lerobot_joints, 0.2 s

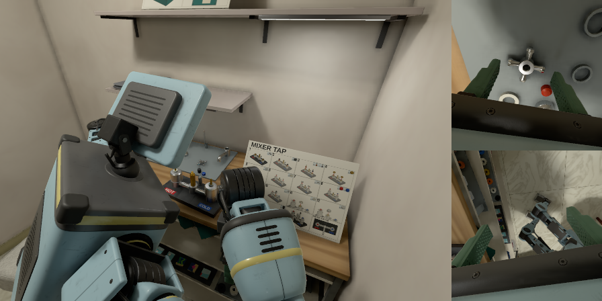R joints 156 72 -82 135 -52 110 -59, 299 -301 218, 0 0 -100, -77 -63 0, 110. L joints 127 89 -90 98 -89 94 -62, 421 564 48, 0 0 -100, 95 32 0, 75. Torso joints 336. Base. Camera 99 -544 687, 48 72 -51, 83 -55 1
{"right_j1.pos": 156.0, "right_j2.pos": 72.1, "right_j3.pos": -81.8, "right_j4.pos": 134.7, "right_j5.pos": -52.1, "right_j6.pos": 109.8, "right_j7.pos": -58.9, "right_grip.pos": 100, "left_j1.pos": 126.7, "left_j2.pos": 88.7, "left_j3.pos": -90.1, "left_j4.pos": 98.1, "left_j5.pos": -89.5, "left_j6.pos": 94.5, "left_j7.pos": -62.2, "left_grip.pos": 68, "t1.pos": 336.1, "forward.pos": 0.0, "left.pos": 0.0, "turn_left.pos": 0.0}

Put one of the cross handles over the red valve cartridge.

{"right_j1.pos": 156.0, "right_j2.pos": 72.1, "right_j3.pos": -81.8, "right_j4.pos": 134.7, "right_j5.pos": -52.1, "right_j6.pos": 109.8, "right_j7.pos": -58.9, "right_grip.pos": 100, "left_j1.pos": 125.1, "left_j2.pos": 88.9, "left_j3.pos": -90.9, "left_j4.pos": 98.3, "left_j5.pos": -89.8, "left_j6.pos": 92.2, "left_j7.pos": -62.2, "left_grip.pos": 68, "t1.pos": 336.1, "forward.pos": 0.0, "left.pos": 0.0, "turn_left.pos": 0.0}
